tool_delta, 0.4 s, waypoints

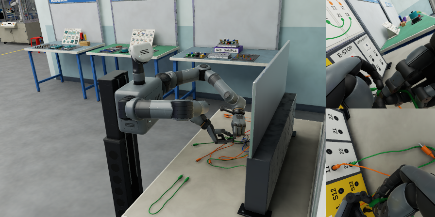R 312 777 1406, 99 8 -11, -12 90 -41, 0, tips 16 38 123, 25 59 126, 6 43 122, -13 42 57. L 331 781 1392, -14 93 -34, 3 35 94, 3, tips 17 -31 108, 25 -57 109, 6 -45 63, -14 -43 56. Base. Camera 921, -2 39 92, 100 6 0

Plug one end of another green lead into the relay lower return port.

R500500500500500500500t505529486i498478491m500491494r500500500 L500500500500500500515t501511500i501490500m500501508r500501506
